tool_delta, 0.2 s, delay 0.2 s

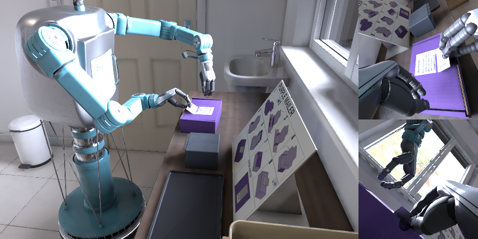R 22 502 1103, 84 50 -21, 49 -87 -12, 0, tips 15 41 123, 21 52 124, 4 52 125. L 103 477 1187, -7 98 18, -34 -19 92, 8, tips 16 -35 125, 21 -59 125, 4 -59 126. Base. Camera 586, -2 46 89, 100 4 0

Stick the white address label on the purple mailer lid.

R500500500500500500501t499510496i499495498m500496498 L518506501515507488513t500506500i500494500m500494500 B500500500
